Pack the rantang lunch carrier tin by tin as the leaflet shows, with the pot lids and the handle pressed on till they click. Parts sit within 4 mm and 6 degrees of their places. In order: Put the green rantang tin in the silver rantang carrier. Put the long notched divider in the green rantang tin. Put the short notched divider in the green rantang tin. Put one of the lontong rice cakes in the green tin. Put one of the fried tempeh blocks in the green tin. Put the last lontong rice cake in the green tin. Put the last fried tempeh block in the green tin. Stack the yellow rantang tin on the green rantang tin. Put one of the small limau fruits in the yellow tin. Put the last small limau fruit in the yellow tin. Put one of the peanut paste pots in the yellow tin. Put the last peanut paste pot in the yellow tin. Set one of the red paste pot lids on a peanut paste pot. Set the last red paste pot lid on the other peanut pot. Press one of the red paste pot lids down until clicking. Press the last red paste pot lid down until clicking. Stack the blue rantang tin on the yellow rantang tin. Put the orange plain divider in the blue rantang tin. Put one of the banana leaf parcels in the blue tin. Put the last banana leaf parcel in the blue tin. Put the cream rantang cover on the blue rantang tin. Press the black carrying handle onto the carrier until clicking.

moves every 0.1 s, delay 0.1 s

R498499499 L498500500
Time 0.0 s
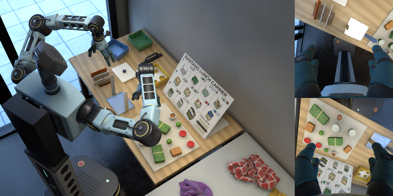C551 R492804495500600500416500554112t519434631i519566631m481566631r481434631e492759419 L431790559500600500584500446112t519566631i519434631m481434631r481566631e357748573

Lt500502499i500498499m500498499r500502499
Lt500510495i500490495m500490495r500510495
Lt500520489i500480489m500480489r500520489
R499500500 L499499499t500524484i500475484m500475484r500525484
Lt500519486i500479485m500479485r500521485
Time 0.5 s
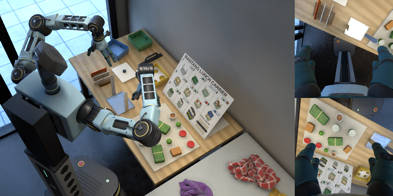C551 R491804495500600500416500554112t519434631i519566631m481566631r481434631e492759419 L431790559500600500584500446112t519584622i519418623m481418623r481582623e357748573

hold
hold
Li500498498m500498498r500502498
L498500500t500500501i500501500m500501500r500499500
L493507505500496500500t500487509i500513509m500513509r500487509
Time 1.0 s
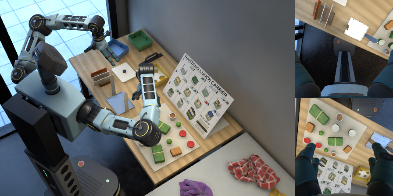C551 R492804495500600500416500554112t519434631i519566631m481566631r481434631e492759419 L431790559500600500584500446112t519593614i519406613m481406613r481594613e357748573

L486519514500491500500t500487508
L478533525500484500500i500513508m500513508r500487508
L472543533500480500500t500498500i500504502m500504502r500496502
L468549536500477500500t500497502i500503501m500503501r500497501
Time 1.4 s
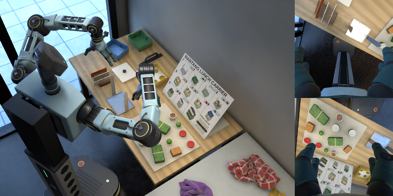C551 R492804495500600500416500554112t519434631i519566631m481566631r481434631e492759419 L427797564500600500590500456112t519581622i519419622m481419622r481581622e350752577

L467551537500476500500t500497502
L467552536500476500500t500490505i500511505m500511505r500489505
L468552536500476500500t500498501i500502502m500502502r500498502e469521509
L468553536501476500500t500491504i500515507m500515507r500484507e471521507
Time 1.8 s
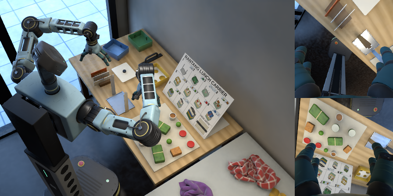C551 R491804495500600500416500554112t519434631i519566631m481566631r481434631e492759419 L416815577500600499599500483112t519575625i519424624m481424624r481576624e338760582

L469553536501476500500t500502499i500498499m500498499r500502499e474520505
L469553536501477500500t500504498i500497498m500497498r500503498
L469553536501477500500
L469554535501477500500t500503499
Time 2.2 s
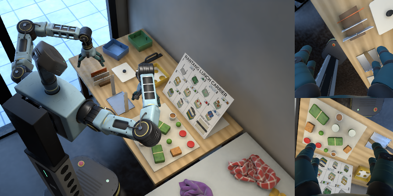C551 R491804495500600500416500554112t519434631i519566631m481566631r481434631e492759419 L406833590500600500599500511112t519576624i519425625m481425625r481575625e330767584

L469554535501477500500
L471551533501479500500
L474546530501481500500i500499500m500499500r500501500
L481533521501486500500
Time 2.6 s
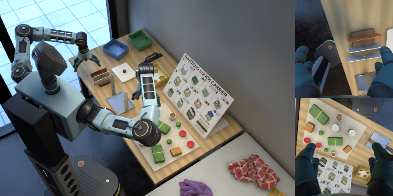C551 R491804495500600500416500554112t519434631i519566631m481566631r481434631e492759419 L396852601500600500593500537112t519578624i519423624m481423624r481577624e324775584

L489518512
hold
hold
L500499499
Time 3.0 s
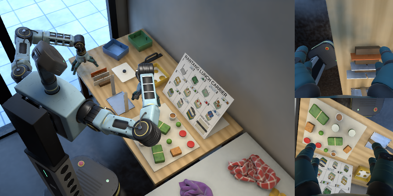C551 R491804495500600500416500554112t519434631i519566631m481566631r481434631e492759419 L392858606500600500589500546112t519578624i519422624m481422624r481578624e324777584

hold
R499499499
hold
L499499499
hold
L499499499
hold
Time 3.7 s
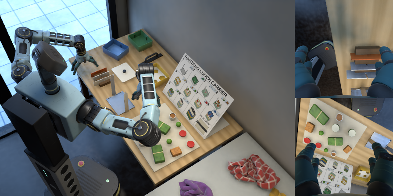C551 R491804495500600500416500554112t519434631i519566631m481566631r481434631e492759419 L393858606500600501589500545112t519578624i519422624m481422624r481578624e323777584

hold
R499499499 L500499499
R499496499e500495501 L500495499e503493500
R499489499e500489501 L499489499e502487500
R499481499e500481501 L499481499e502480500
R499474499e500475501 L499474499e500476500
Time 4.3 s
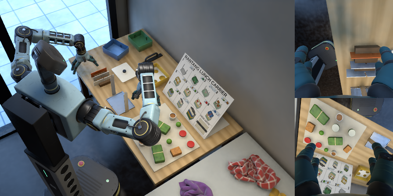C551 R491801495500600500416500554112t519434631i519566631m481566631r481434631e492756419 L393855606500600500589500546112t519578624i519422624m481422624r481578624e324774584

R499469499e499471501 L499468499e500473500
R499470499e499471501 L499469499e500473500
R499472499e499472501 L499472500e501474500
R499475499e500475500 L499476500e502476501
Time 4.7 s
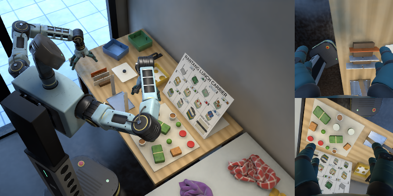C551 R491791495500600500416500554112t519434631i519566631m481566631r481434631e491746419 L393845605500600501589500545112t519578624i519422624m481422624r481578624e323764584

R499475499e500475500 L499476500e502476500
R499477499e501476500 L499477499e501477500
R499475499e500474500 L499474499e501475500
R499475499e500474501 L499474499e501475500
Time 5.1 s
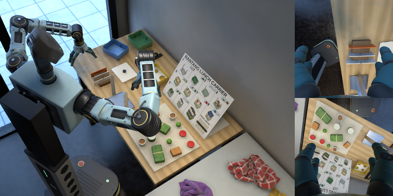C551 R491783495500600500416500554112t519434631i519566631m481566631r481434631e492738419 L393837606500600500589500545112t519578624i519422624m481422624r481578624e323756584

R499475499e500475501 L499475499e501476500
R499477498e500476500 L499477499e502478501
R499475499e500475500 L500476499e501476501
R499476499e500475500 L499476499e502476501
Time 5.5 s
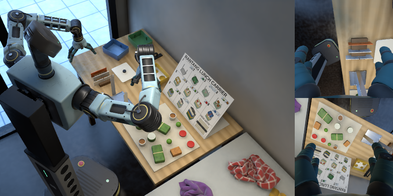C551 R491774495500600500416500554112t519434631i519566631m481566631r481434631e491730419 L393828606500600500589500545112t519578624i519422624m481422624r481578624e323748584

R499479499e501477501 L499480499e502477501
R499487499e502484500 L499487499e503483501
hold
hold
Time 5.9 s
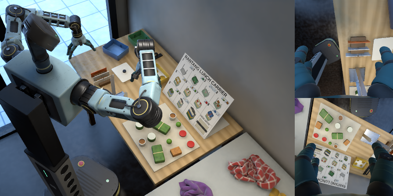C551 R491769495500600500416500554112t519434631i519566631m481566631r481434631e492724419 L393823605500600500589500545112t519578624i519422624m481422624r481578624e324741584

hold
hold
hold
B501500499
B506503493
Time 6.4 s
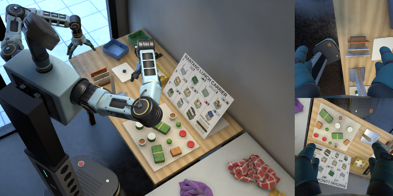C551 R491769495500600500416500554112t519434631i519566631m481566631r481434631e492724419 L393823606500600500589500545112t519578624i519422624m481422624r481578624e324741584

B514508481
B525513467
B535517455
B543521445
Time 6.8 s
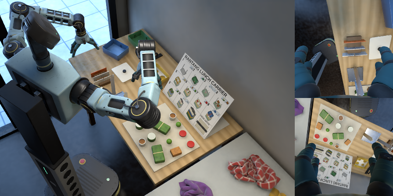C551 R493769494500600500420500560112t519434631i519566631m481566631r481434631e488723420 L402823611500600501592499539112t519578624i519422624m481422624r481578624e335741599

B550524437
B555526430
B558527426
B558527425
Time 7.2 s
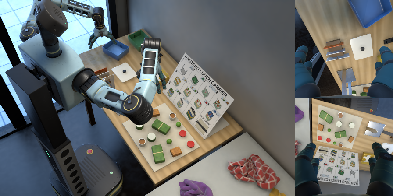C551 R500769497500600500432500574112t519434631i519566631m481566631r481434631e481724423 L432823629500600500598500522112t519578624i519422624m481422624r481578624e365741629

B557526428
B553525432
L499498498500500500500 B548523438
B541520447
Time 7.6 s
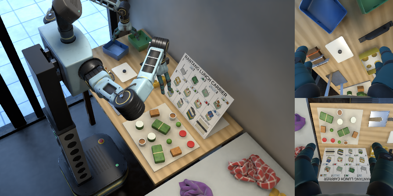C551 R507769497500600500449500586112t519434631i519566631m481566631r481434631e473724428 L468824640500600500600500502112t519578624i519422624m481422624r481578624e400741652

B533516458
B523511470
B512506484
hold
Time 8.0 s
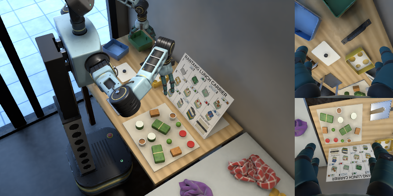C551 R512769496500600500459500591112t519434631i519566631m481566631r481434631e470724431 L488823642500600500600500490112t519578624i519422624m481422624r481578624e418741661

hold
hold
hold
hold
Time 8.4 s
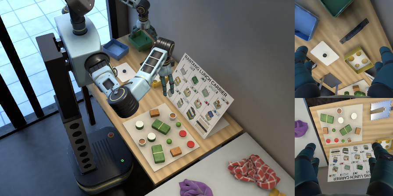C551 R510769495500600500459500591112t519434631i519566631m481566631r481434631e470724431 L487823641500600500600500490112t519578624i519422624m481422624r481578624e418741661

hold
hold
hold
hold
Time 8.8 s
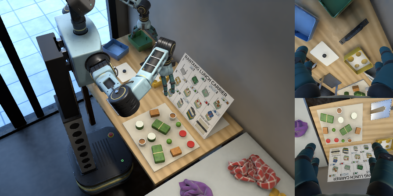C551 R511769496500600500459500591112t519434631i519566631m481566631r481434631e470724431 L488823642500600500600500490112t519578624i519422624m481422624r481578624e418741661

hold
hold
hold
L498509512500494500500
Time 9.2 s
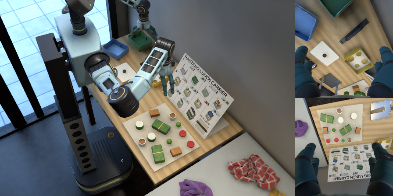C551 R511769495500600500459500591112t519434631i519566631m481566631r481434631e470724431 L488823642500600500600500490112t519578624i519422624m481422624r481578624e418741661

L496519525500487500500
L494531540500480500500
L493537548500476500500
L493540553500474500500
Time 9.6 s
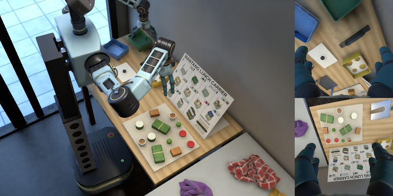C551 R511769495500600500459500591112t519434631i519566631m481566631r481434631e470724431 L487830650500600500600500506112t519578624i519422624m481422624r481578624e417746662

L493542554500474499500
L493542554501474499500
L493542553501474499500
L494538547501476500500
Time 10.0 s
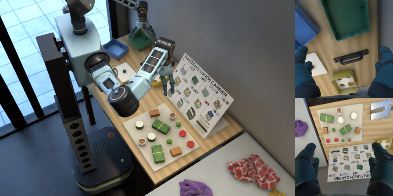C551 R511769495500600500459500591112t519434631i519566631m481566631r481434631e470724431 L485844669500600499593501536112t519578624i519422624m481422624r481578624e419754661

L495532540501479499500
L496520526501486499500
hold
L499502503
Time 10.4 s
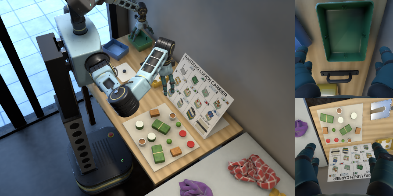C551 R511769496500600500459500591112t519434631i519566631m481566631r481434631e470724431 L484855682500600499583501556112t519578624i519422624m481422624r481578624e422760659

hold
hold
L499507500
L500515500
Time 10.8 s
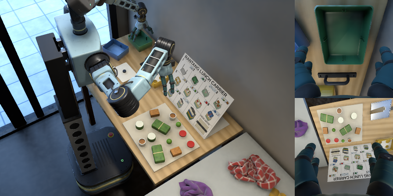C551 R511769495500600500459500591112t519434631i519566631m481566631r481434631e470724431 L484855682500600499583500556112t519578624i519422624m481422624r481578624e422760658

L499521500500499500500
L500522500
L499518500
L499514499501500500500
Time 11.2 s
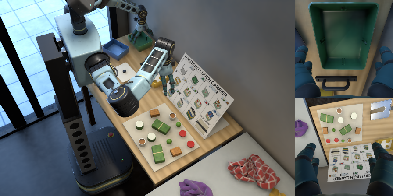C551 R511769495500600500459500591112t519434631i519566631m481566631r481434631e470724431 L484862682500600499582501557112t519578624i519422624m481422624r481578624e425766656

L499508499
hold
hold
hold
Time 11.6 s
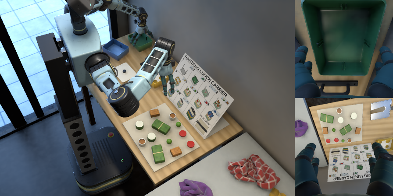C551 R511769495500600500459500591112t519434631i519566631m481566631r481434631e470724431 L484865682500600500582500557112t519578624i519422624m481422624r481578624e426767655

Lt500494504i500506504m500506504r500494504
Lt500488507i500512507m500512507r500488507
Lt500488507i500512507m500512507r500488507
Lt500490504i500511505m500511505r500489505
Li500508503m500508503r500492503
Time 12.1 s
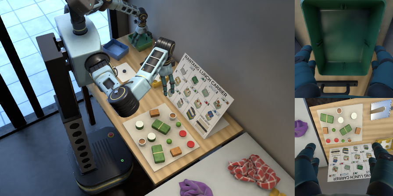C551 R511769495500600500459500591112t519434631i519566631m481566631r481434631e470724431 L484865682500600500582500557112t519568630i519430629m481430629r481568630e426767655

Lt500485504i500525506m500525506r500477505
Lt500473505i500543506m500542506r500459505
Lt500471505i500546505m500546505r500456504
L499498500t500473505i500543505m500543505r500459504
L498487498500499500500t500477505i500538506m500538506r500465505
L498474495500497500500t500481505i500533506m500533506r500470505
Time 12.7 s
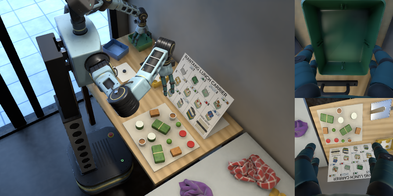C551 R511769495500600500459500591112t519434631i519566631m481566631r481434631e470724431 L484865682500600500582500557112t519565631i519433630m481433630r481565630e426766655

L495460483500491499500t500483504i500529506m500529506r500474505e482466517
L492452470500485500500t500485504i500527506m500527506r500476505
L489452457500478500500i500526506m500526506r500477505
L488457450499475500500t500485504i500525506m500525506r500478505
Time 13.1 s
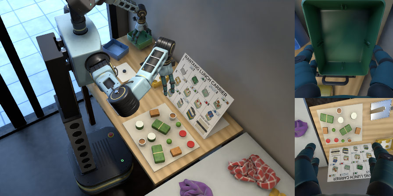C551 R511769496500600500459500591112t519434631i519566631m481566631r481434631e470724431 L483852676501600500575499566112t519565630i519432630m481432630r481565630e418754661

L488463448499473501500e478481508
L489467448499473501500e482488506
L490471453499475501500
L491475460500479500500
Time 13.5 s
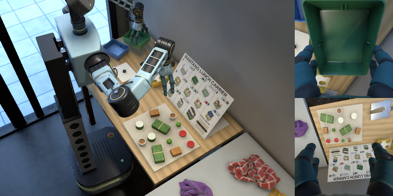C551 R511769495500600500459500591112t519434631i519566631m481566631r481434631e470724431 L479840659501600500551499586112t519565630i519432630m481432630r481566630e410748664

L493484473499486501500
hold
L498497495499498501500
L499499499
